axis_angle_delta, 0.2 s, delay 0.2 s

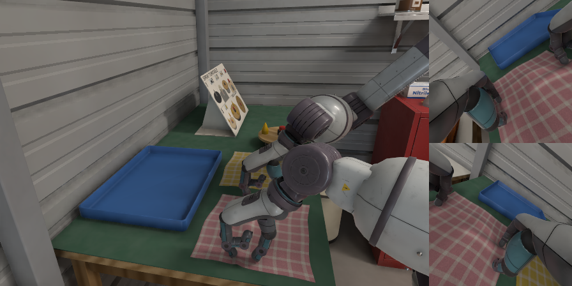R 648 158 840, -2 0 -100, 100 -3 -2, 20, tips 21 28 153, 23 83 153, 8 54 92. L 655 375 841, -2 0 -100, -100 2 2, 12, tips 22 -38 152, 22 -87 154, 9 -54 89. Base. Camera 594 848 1290, 23 -89 -38, -97 -24 -3

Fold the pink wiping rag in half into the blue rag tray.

right position: 0.1 0.0 -0.7; rotation: -0.21 0.98 0.02 0.8; gripper: 1.0; thumb: 0.1 1.1 -0.1; index: 0.1 -0.4 0.0; middle: 0.0 0.1 -0.1
left position: -0.1 0.1 -0.7; rotation: 0.03 0.99 -0.12 1.2; gripper: 1.5; thumb: -0.1 0.4 0.2; index: 0.0 0.4 0.0; middle: 0.0 -0.1 0.4
base: 0.0 0.0 0.0
